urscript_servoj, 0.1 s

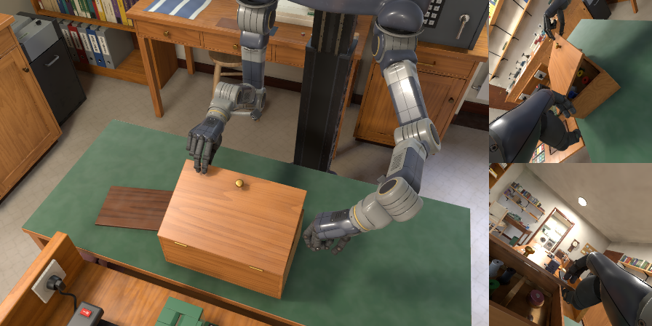R joints -1 11 -4 115 -2 -45 2, 573 -157 225, 69 5 -72, 72 5 70, 16, tips 14 31 124, 24 62 125, 6 63 126, -10 40 66, -22 39 60. L joints 24 74 -41 40 76 -90 -85, 656 205 187, 20 1 -98, -5 100 0, 30, tips 15 -24 124, 24 -70 126, 6 -69 125, -10 -40 66, -22 -39 60. Torso joints 582. Base. Camera 1179 239 1040, -61 -28 -75, -40 92 -2
servoj([-0.0230, 0.1864, -0.0679, 2.0116, -0.0277, -0.7805, 0.0396]) # right
rq_move(212) # right
set_thumb([0.014, 0.031, 0.124]) # right
set_index([0.024, 0.062, 0.125]) # right
set_middle([0.006, 0.063, 0.126]) # right
set_ring([-0.010, 0.040, 0.066]) # right
set_little([-0.022, 0.039, 0.060]) # right
servoj([0.4191, 1.2869, -0.7094, 0.7013, 1.3275, -1.5667, -1.4794]) # left
rq_move(175) # left
set_thumb([0.015, -0.024, 0.124]) # left
set_index([0.024, -0.070, 0.126]) # left
set_middle([0.006, -0.069, 0.125]) # left
set_ring([-0.010, -0.040, 0.066]) # left
set_little([-0.022, -0.039, 0.060]) # left
set_torso([0.582])
set_base([0.000, 0.000, 0.0000])

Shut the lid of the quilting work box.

servoj([-0.0213, 0.1181, -0.0685, 2.0097, -0.0330, -0.6898, 0.0317]) # right
rq_move(217) # right
set_thumb([0.014, 0.033, 0.124]) # right
set_index([0.023, 0.061, 0.125]) # right
set_little([-0.021, 0.039, 0.060]) # right
set_little([-0.021, -0.039, 0.060]) # left
set_base([0.000, 0.000, -0.0002])
